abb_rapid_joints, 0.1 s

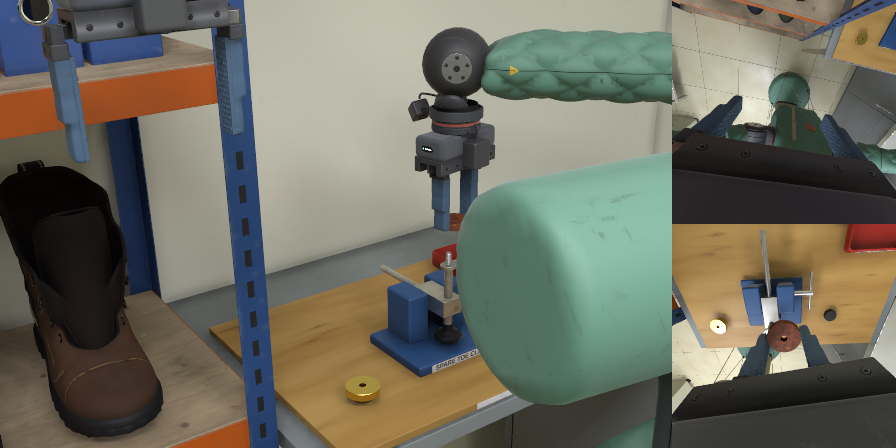R joints -42 123 61 113 -62 92 -141, 648 -310 1113, -1 1 -100, 20 -98 -1, 43. L joints 158 46 -103 115 147 -104 71, 413 164 1363, 0 0 -100, 0 -100 0, 110. Torso joints 508. Base. Camera -172 354 1515, 81 -47 -36, -52 -86 -4
T_ROB_R: MoveAbsJ [-42.0,123.3,61.4,113.4,-62.1,92.3,-140.8], vmax, fine, tool0;
T_ROB_R: g_MoveTo 43.0;
T_ROB_L: MoveAbsJ [157.6,46.4,-102.9,115.4,147.4,-103.7,71.0], vmax, fine, tool0;
T_ROB_L: g_MoveTo 110.0;
Set_torso [507.7];
Set_base [0.0,0.0,0.0];

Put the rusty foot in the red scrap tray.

T_ROB_R: MoveAbsJ [-42.7,122.9,60.4,107.9,-64.1,93.9,-144.4], vmax, fine, tool0;
T_ROB_R: g_MoveTo 33.2;
T_ROB_L: MoveAbsJ [157.6,46.3,-102.9,115.3,147.4,-103.8,71.0], vmax, fine, tool0;
